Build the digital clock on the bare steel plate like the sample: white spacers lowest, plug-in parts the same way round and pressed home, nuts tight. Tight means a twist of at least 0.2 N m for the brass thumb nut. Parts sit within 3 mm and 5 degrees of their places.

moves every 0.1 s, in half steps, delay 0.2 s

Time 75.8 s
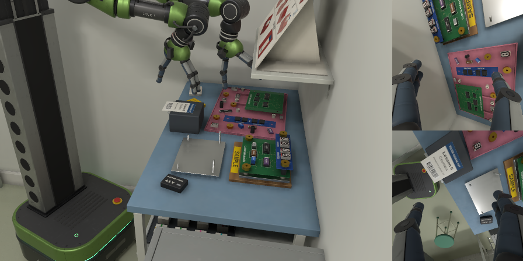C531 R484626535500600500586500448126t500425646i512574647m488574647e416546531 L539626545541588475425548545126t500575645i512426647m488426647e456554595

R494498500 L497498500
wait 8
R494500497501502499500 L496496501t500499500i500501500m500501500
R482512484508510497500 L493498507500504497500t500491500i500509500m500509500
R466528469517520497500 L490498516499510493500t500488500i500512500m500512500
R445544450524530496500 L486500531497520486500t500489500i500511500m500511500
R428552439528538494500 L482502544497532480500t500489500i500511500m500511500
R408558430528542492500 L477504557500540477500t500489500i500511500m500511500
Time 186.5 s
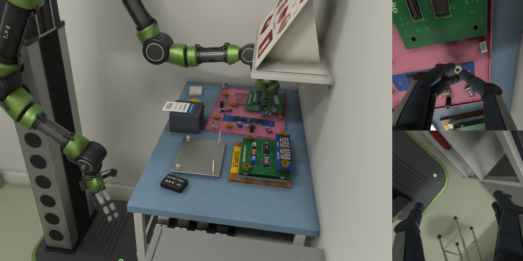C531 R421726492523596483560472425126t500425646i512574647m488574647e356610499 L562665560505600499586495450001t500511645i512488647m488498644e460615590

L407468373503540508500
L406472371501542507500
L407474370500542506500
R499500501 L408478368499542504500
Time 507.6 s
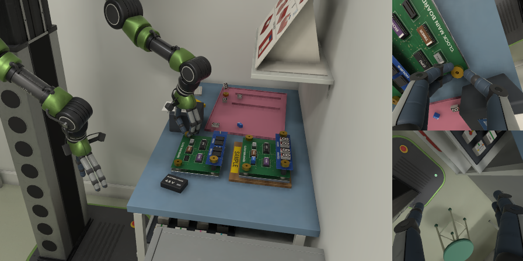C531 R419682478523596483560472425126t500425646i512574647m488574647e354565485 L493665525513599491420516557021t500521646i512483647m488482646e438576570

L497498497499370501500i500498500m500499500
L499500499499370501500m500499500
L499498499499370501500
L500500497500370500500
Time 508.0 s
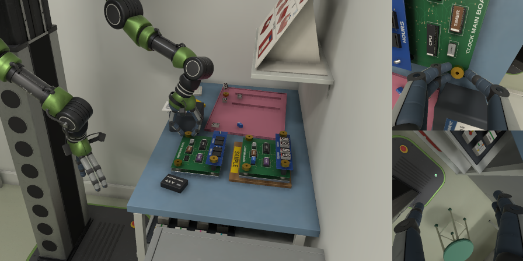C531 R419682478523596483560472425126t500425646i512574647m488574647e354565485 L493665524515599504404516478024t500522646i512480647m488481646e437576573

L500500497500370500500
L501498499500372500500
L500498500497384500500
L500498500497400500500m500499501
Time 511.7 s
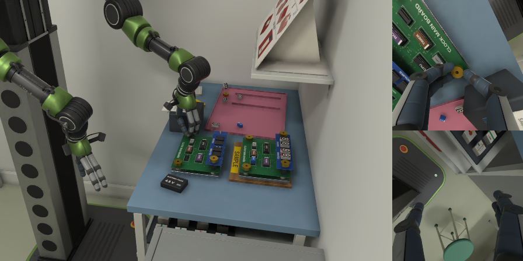C531 R419682478523596483560472425126t500425646i512574647m488574647e354565485 L493665525513599490425516564020t500520646i512483646m488483647e437576570

L497498497500372500500
L497498497500370500500
L499498499499370501500i500499500m500499500
L500498497499370501500m500499500
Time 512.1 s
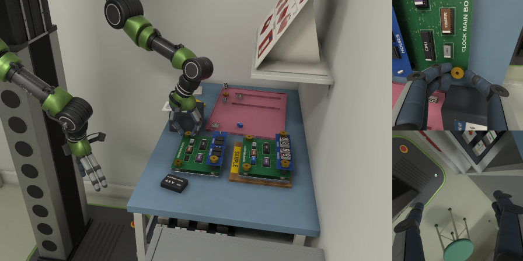C531 R419682478523596483560472425126t500425646i512574647m488574647e354565485 L493665524516599500402516506023t500521646i512481646m488481647e437576572

L500500497499370501500
L500500497500370500500i500499501
L501500499500372500500
L501498499500384500500
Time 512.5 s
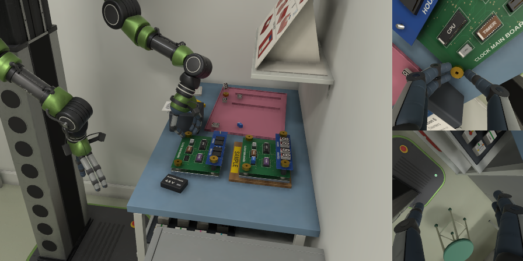C531 R419682478523596483560472425126t500425646i512574647m488574647e354565485 L493665524511599511425516436024t500521646i512480646m488480647e434577575

L501498499499400499500
L500498500499434499500
hold
hold
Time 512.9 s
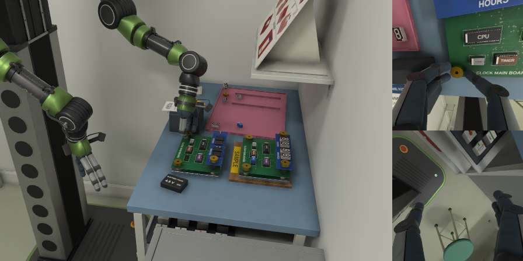C531 R419682478523596483560472425126t500425646i512574647m488574647e354565485 L494665524503599516475516405025t500521646i512480647m488480647e430578578

hold
hold
Lt500494500i500506500m500505500
L499500501500504500500
L499500501500518500500t500494500i500506500m500505500
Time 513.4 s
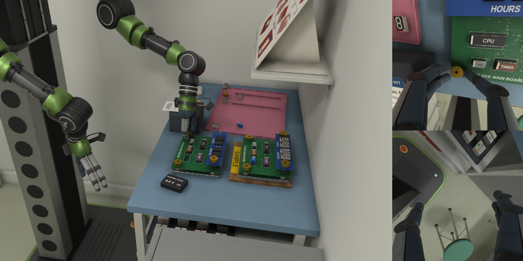C531 R419682478523596483560472425126t500425646i512574647m488574647e354565485 L494665524503599516479516404020t500519646i512482647m488482647e429578579

L497500503499538499500t500499500i500506500m500505500
L497500503499570499500t500495498i500504499m500503499
L496500504499600499500t500491496i500506497m500505498
L496500504500620500500t500487494i500508496m500507497
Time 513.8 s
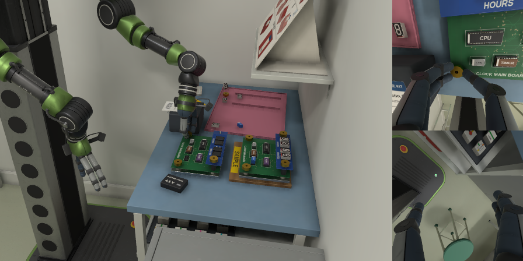C531 R419682478523596483560472425126t500425646i512574647m488574647e354565485 L494665524507599514455516412016t500518646i512485648m488485647e430578578

L496500504500628500500
L497500506501628501500
L499500504501630501500t500489496
L500500506501630501500t500491497i500505498m500504498
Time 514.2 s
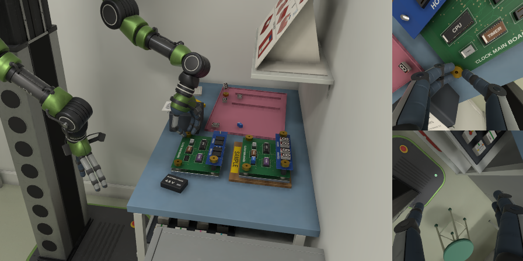C531 R419682478524596483560472425126t500425646i512574647m488574647e354565485 L493665524515599505408516465013t500516645i512486646m488486646e434577575

L500500506501630501500t500494498i500502499m500501499
L503500506501630501500
L503500506501628501500
L503498503500618500500t500493498i500504499m500503500
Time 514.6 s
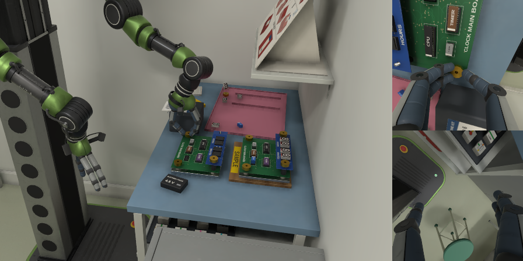C531 R419682478523596483560472425126t500425646i512574647m488574647e354565485 L493665525515599494409516539014t500516645i512485646m488485646e437576572

L503498503500600500500
L501500501501566499500t500491497i500506498m500504499
L501500501501534499500
Lm500505498
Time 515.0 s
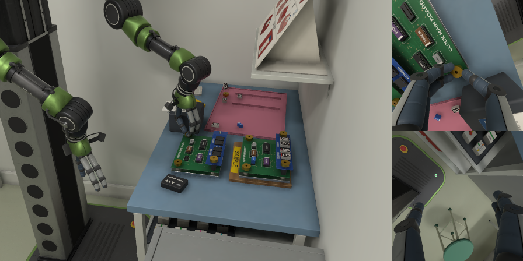C531 R419682478523596483560472425126t500425646i512574647m488574647e354565485 L493665525509599487441516580013t500516645i512486646m488485646e437576571

hold
hold
L501500499500502500500t500493498i500504499m500504499
L501500499500500500500t500498499i500501500m500501500
L499500499500484500500t500501500i500499500m500499500
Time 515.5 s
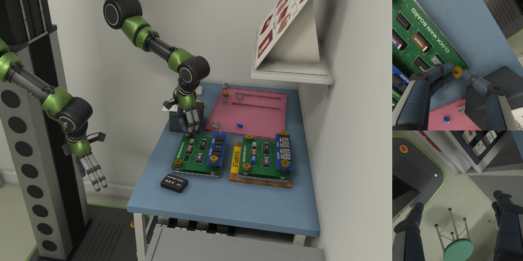C531 R419682478523596483560472425126t500425646i512574647m488574647e354565485 L493665525509599487444516581013t500516645i512486646m488485646e437576571

L499500499500462500500t500502500i500498500m500497500
L497500497500426500500t500503500i500496500m500496500
L497500497500398500500i500496500m500496500
L497500497500378500500m500498500
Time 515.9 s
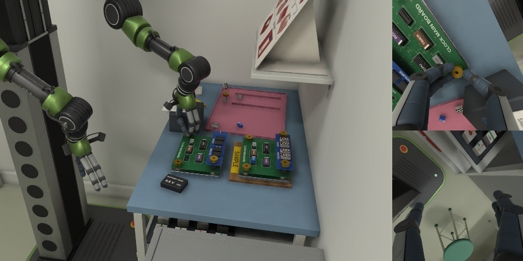C531 R419682478523596483560472425126t500425646i512574647m488574647e354565485 L493665525512599490425516564019t500520646i512483646m488483646e437576570

L497500497500372500500t500501499
L497498497499370501500
L499498499499370501500i500499500
L500498497499370501500m500499500
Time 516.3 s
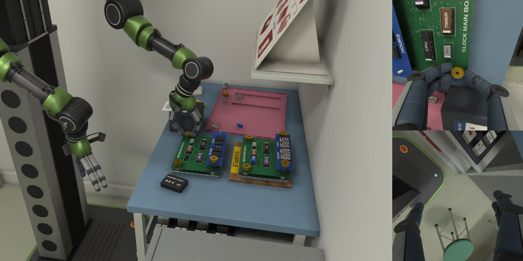C531 R419682478523596483560472425126t500425646i512574647m488574647e354565485 L493665524516599499401516506022t500521645i512482646m488481646e437576572

L500500497500370500500t500500501i500499501
L500500497500370500500i500499501m500499501
L500498497500374500500m500499501
L500498500499384501500
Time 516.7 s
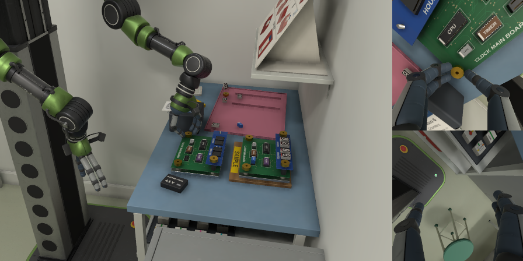C531 R419682478523596483560472425126t500425646i512574647m488574647e354565485 L494665524512599511425516436024t500521646i512480647m488480646e434577576

L500498500497400500500
L500500500497434500500
L500500500499466499500
hold
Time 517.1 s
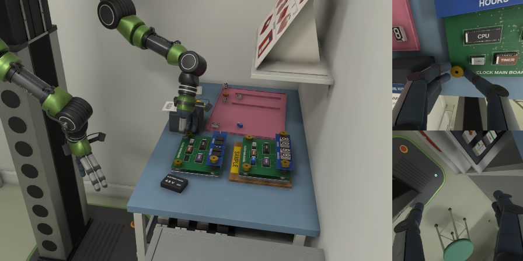C531 R419682478523596483560472425126t500425646i512574647m488574647e354565485 L494665524503599515477515404024t500521646i512480647m488480647e429578579

hold
hold
L499500501500502500500t500495500i500505500m500505500
L499500501500506500500t500494500i500506500m500506500
L499500501500520500500t500494500i500506500m500506500
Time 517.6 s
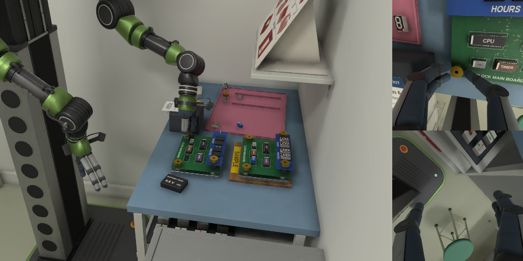C531 R419682478523596483560472425126t500425646i512574647m488574647e354565485 L494665524503599515479515403020t500519646i512482647m488482647e429578579

L499498501501538499500t500499500i500503500m500501500
L497500503501570499500t500495497i500504498m500504498
L496500504501600499500t500490496i500506497m500507497
L496500504500620500500t500487495i500508497m500508497
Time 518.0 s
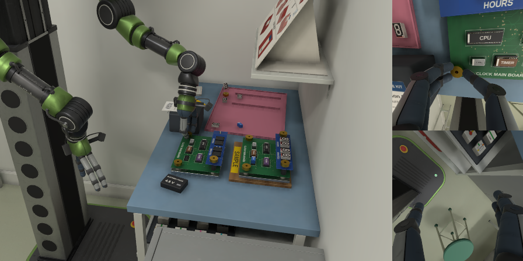C531 R419682478523596483560472425126t500425646i512574647m488574647e354565485 L494665524507599515461516409017t500518646i512484647m488484647e430578578

L496498504501628501500
L497500506500630503500
L499500504500630503500
L500500506500630503500
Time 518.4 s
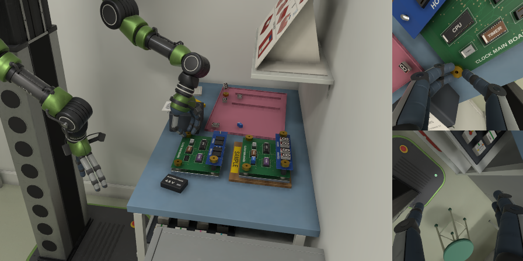C531 R419682478524596483560472425126t500425646i512574647m488574647e354565485 L493665524516599505407517466013t500516645i512486646m488486646e434577575

L500500506501630501500
L501500504500630500500
L501500504500628500500
L503500503501618501500
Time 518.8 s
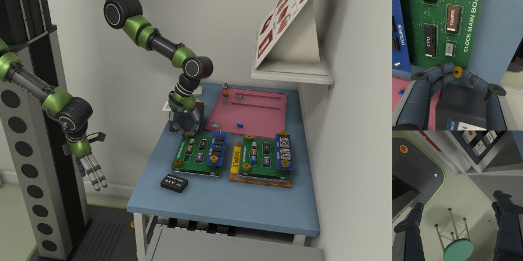C531 R419682478523596483560472425126t500425646i512574647m488574647e354565485 L493665525515599495406516530013t500516645i512486646m488486646e437576572

L503500503503600500500
L501500501503568500500
hold
hold
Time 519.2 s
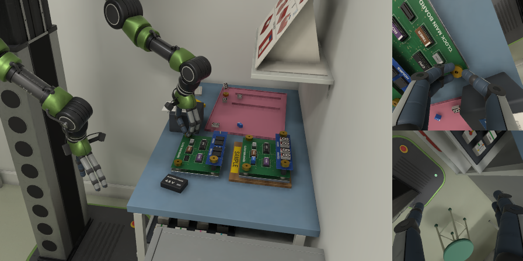C531 R419682478523596483560472425126t500425646i512574647m488574647e354565485 L493665525509599487442516580013t500516645i512486646m488486646e437576571

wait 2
Lt500492497i500504499m500504499
Lt500497499i500502500m500501500
L499500499500484500500t500501500i500499500m500499500
L499500499500462500500t500502500i500498500m500498500
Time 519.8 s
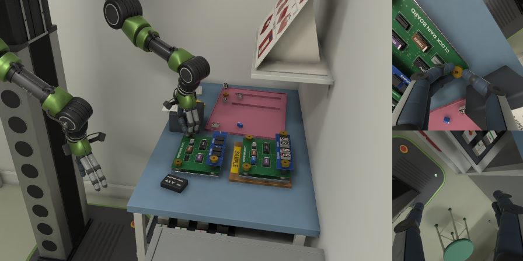C531 R419682478523596483560472425126t500425646i512574647m488574647e354565485 L493665525509599487444516581013t500516645i512486646m488486646e437576570

L497500497500426500500t500503500i500496500m500496500
L497500497500398500500t500503500i500496500m500496500
L497500497500380500500t500503500i500497500
L497500497500372500500
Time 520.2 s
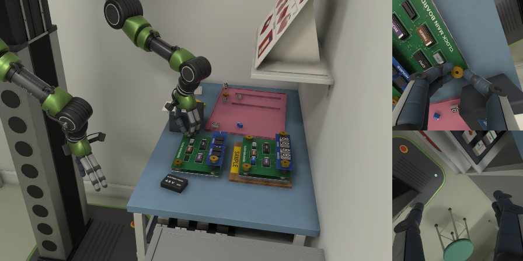C531 R419682478523596483560472425126t500425646i512574647m488574647e354565485 L493665525514599492415516550021t500521646i512482646m488482646e438576571

L497498497500370500500
L499498499500370500500i500499500m500499500
L500498497500370500500i500498500
L500500497500370500500m500499500
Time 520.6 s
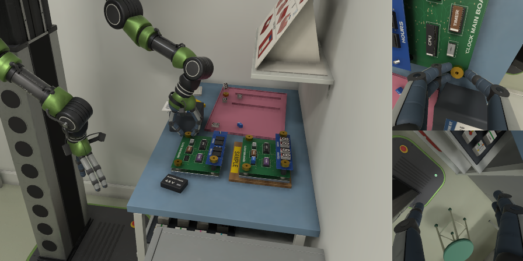C531 R419682478523596483560472425126t500425646i512574647m488574647e354565485 L493665524516599503402516487023t500522646i512481646m488481646e437577573

L500500497499370501500
L501498499497372500500
L500498500499382499500
L501498499499400499500
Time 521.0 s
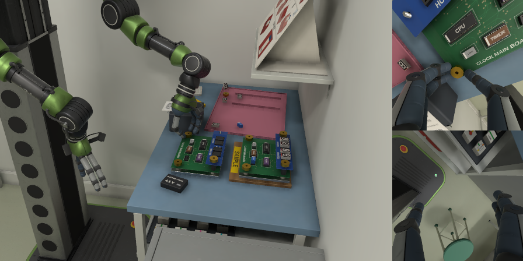C531 R419682478523596483560472425126t500425646i512574647m488574647e354565485 L494665524508599514445516418025t500522646i512480646m488480646e433578576

L500500500500434500500
hold
hold
hold
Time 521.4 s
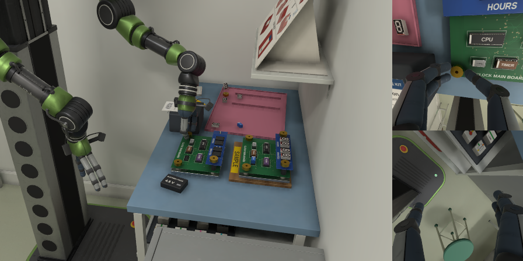C531 R419682478523596483560472425126t500425646i512574647m488574647e354565485 L494665524503599516478516404025t500522646i512480646m488480646e429578579

hold
Lt500495499i500504500m500503500
L499498501500506500500t500494499m500504500
L497498500499518499500t500495500i500505500
L497498500499538499500t500501500i500505500m500504500
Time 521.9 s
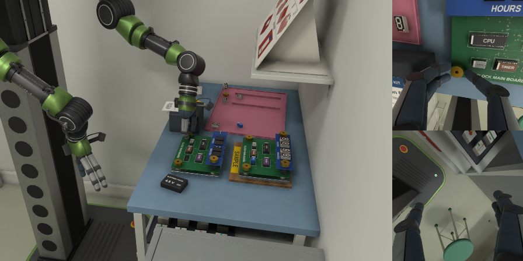C531 R419682478523596483560472425126t500425646i512574647m488574647e354565485 L494665524503599516478516404019t500519645i512482646m488482646e429578579

L497500503499570499500i500505500m500504500
L496500504500600500500t500498500i500501500m500499500
L496500504500620500500t500493498i500503498m500501499
L497500503500628500500t500492498m500502499
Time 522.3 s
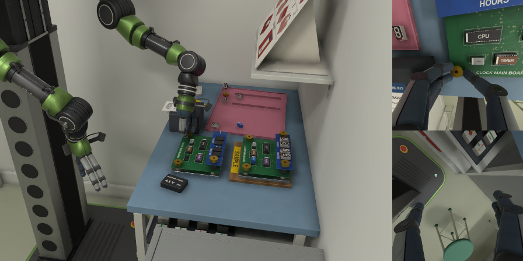C531 R419682478523596483560472425126t500425646i512574647m488574647e354565485 L493665524509599513448516416017t500519645i512485647m488485646e431578578

L496500504501630501500i500503499m500503499
L497500506501630501500t500494498
L500500506501630501500
L500500506501628501500t500495499
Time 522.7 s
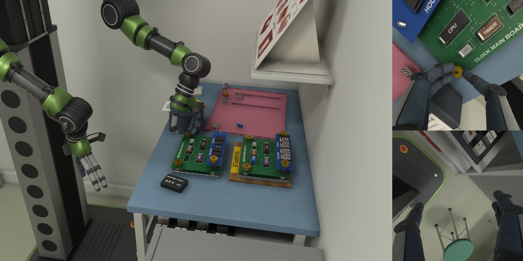C531 R419682478523596483560472425126t500425646i512574647m488574647e354565485 L493665524516599504405516475013t500516645i512486646m488486646e435577574

L503500506501628501500
L503500506501628501500
L503500503501618501500
L503500503500600500500
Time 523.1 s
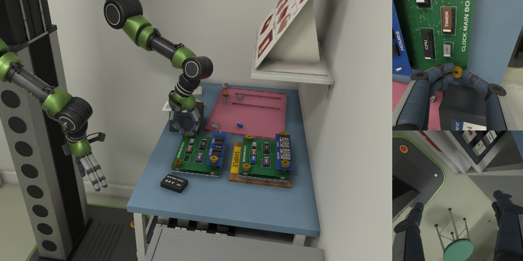C531 R419682478524596483560472425126t500425646i512574647m488574647e354565485 L493665525514599492413516547013t500516645i512486646m488486646e438576571

L501500501500566500500
hold
Lt500494497m500503499
Lt500493497i500503499m500504499
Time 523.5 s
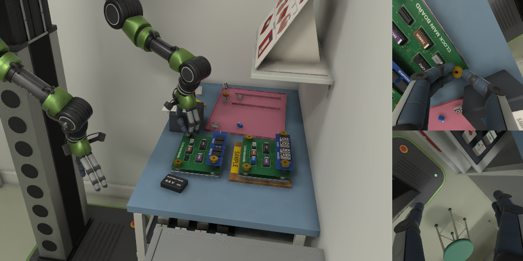C531 R419682478523596483560472425126t500425646i512574647m488574647e354565485 L493665525509599487442516580013t500516645i512486646m488486646e437576570

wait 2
L500500500500502500500t500497499i500502499m500502499
L500500500500500500500t500501500i500499500m500500499
L499500499501484499500t500502500i500498500m500498500
L499500499501462499500t500503500i500497500m500497500
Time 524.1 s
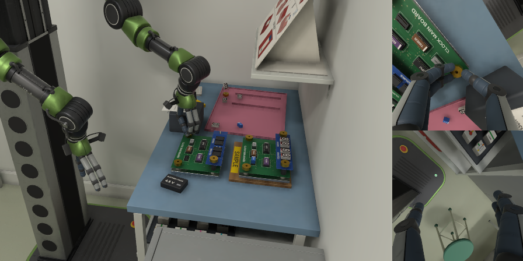C531 R419682478523596483560472425126t500425646i512574647m488574647e354565485 L493665525508599487444515581013t500516645i512487646m488486646e437576570

L497500497500428497500t500503500i500496501m500496501
L497500497499398499500i500497500
L497500497500378500500i500498500
L497500497500372500500
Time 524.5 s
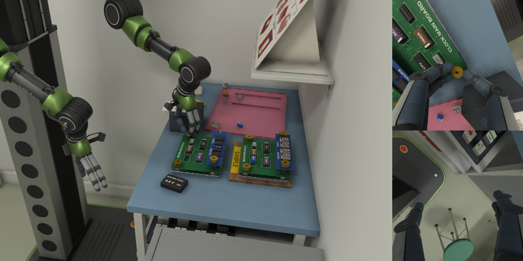C531 R419682478523596483560472425126t500425646i512574647m488574647e354565485 L493665525514599491420516558021t500520645i512483646m488482646e438576571

L497498497500370500500
L499498499499370501500i500498500m500499500
L500498497499370501500t500501500
L500500497499370501500m500498500
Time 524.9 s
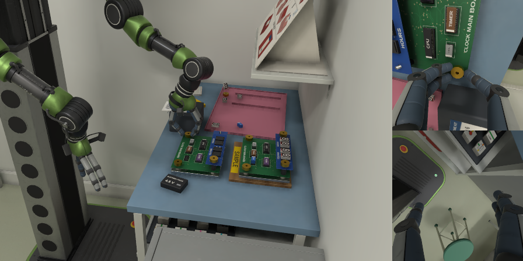C531 R419682478523596483560472425126t500425646i512574647m488574647e354565485 L493665524516599501401516497022t500521645i512482646m488482646e437576573

L500500497500372500500
L501498499500374500500
L500498500500384500500
L500498500499400499500
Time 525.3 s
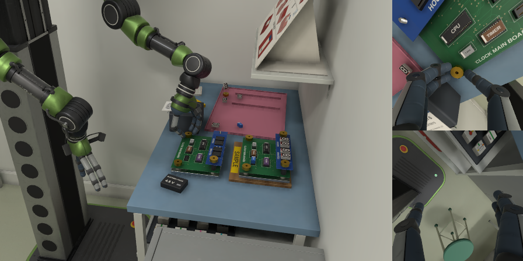C531 R419682478523596483560472425126t500425646i512574647m488574647e354565485 L494665524510599513437516424024t500521645i512480646m488480646e433578576

L500500500499434499500
L500500500499466499500
Li500499500
hold
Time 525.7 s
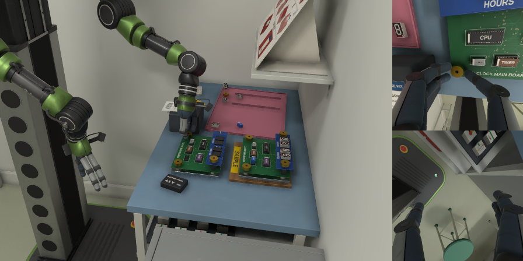C531 R419682478523596483560472425126t500425646i512574647m488574647e354565485 L494665524503599516477516404024t500521645i512480646m488480646e429578579

hold
L499500501500502500500t500496500i500503500m500503500
L499500501500506500500m500504500
L499500501500518500500t500496500i500504500m500504500
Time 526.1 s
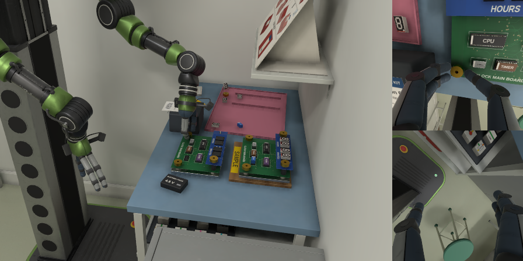C531 R419682478523596483560472425126t500425646i512574647m488574647e354565485 L494665524503599515479516404024t500521645i512480646m488480646e429578579

L497498500499538499500t500496500i500504500m500504500
L497498503499570499500t500501500m500504500
L496498504500600500500t500501500i500504500m500499500
L496500504500620500500m500499500
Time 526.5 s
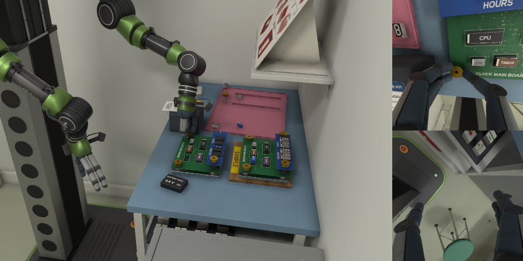C531 R419682478523596483560472425126t500425646i512574647m488574647e354565485 L493665524508599514454516412017t500519646i512485646m488485646e430578578

L496500504500628500500t500497499i500499500m500501500
L496500504500628500500t500493498i500502499m500505499
L497500503501628501500
L499500504501630501500t500494498i500503499m500504499
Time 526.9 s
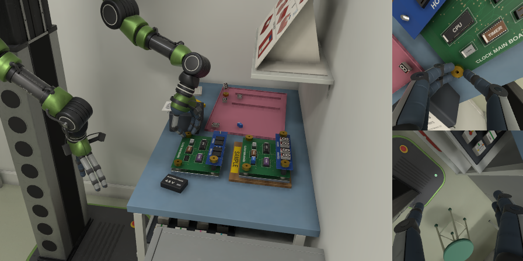C531 R419682478523596483560472425126t500425646i512574647m488574647e354565485 L493665524516599505407516466015t500518645i512486646m488486646e434577575

L500498506501630501500t500494498i500503499m500504499
L500500506501630501500
L501500504501628501500
L503500503501616501500t500495499i500502500m500503499
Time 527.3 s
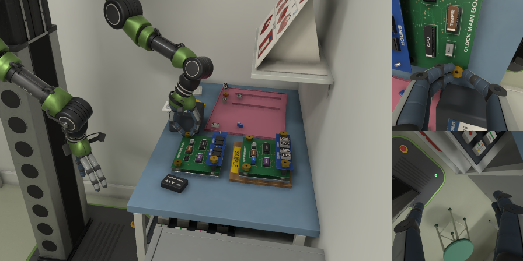C531 R419682478523596483560472425126t500425646i512574647m488574647e354565485 L493665525515599494409516539013t500517645i512486646m488487646e437576572

L503500503501600501500
L501500501500566500500
hold
hold
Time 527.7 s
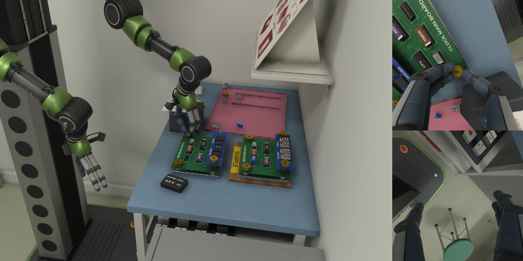C531 R419682478523596483560472425126t500425646i512574647m488574647e354565485 L493665526509599488442515580012t500516645i512486646m488487646e438576570

L499502499500502500500
hold
hold
L499502499499500499500t500498499i500502499m500501499
L499502499499504499500t500501500i500501500m500499500
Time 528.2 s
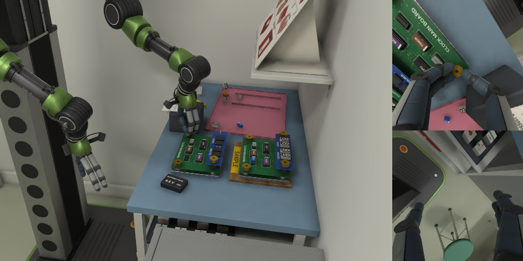C531 R419682478523596483560472425126t500425646i512574647m488574647e354565485 L494665526508599488444515582012t500516645i512486646m488487646e437576570

L499500499501518501500t500502500i500498500m500498500
L500498497506540503500t500503500i500497500m500497500
L503496497513576504500t500504500i500495500m500496500
L503496497520608506500m500496500
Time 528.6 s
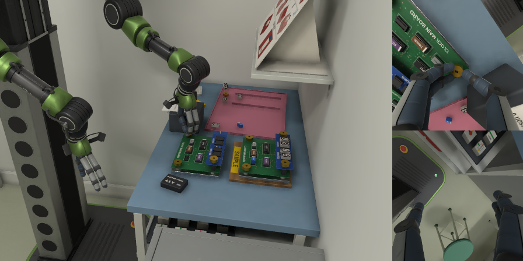C531 R419682478523596483560472425126t500425646i512574647m488574647e354565485 L493665525506599488456513589016t500518645i512484646m488485646e438576570

L503498497521630501500i500497500m500496500
L501504499518638499500i500498500m500497501
L500510500511630497500m500497501
L499512501506612497500
